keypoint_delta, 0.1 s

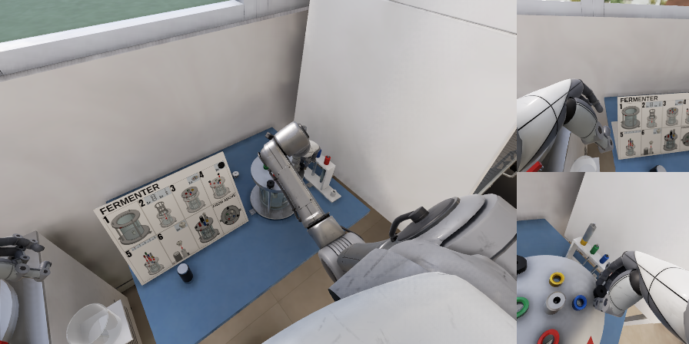R 156 649 612, 0 100 -1, 67 1 74, 22, tips 15 32 134, 27 70 135, 7 70 136, -12 47 60. L -437 495 208, 40 82 41, 72 0 -70, 18, tips 16 -27 122, 18 -75 123, 7 -47 80, -11 -43 71. Base. Head -34 48. Camera 1617, 0 75 67, 100 0 0

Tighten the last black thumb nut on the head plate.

R501499499518501486484501514t500500500i500502500m500500500r500500500 L501499499497501504504501498t500500500i500500500m500500500r500499500 B500500500 E500500
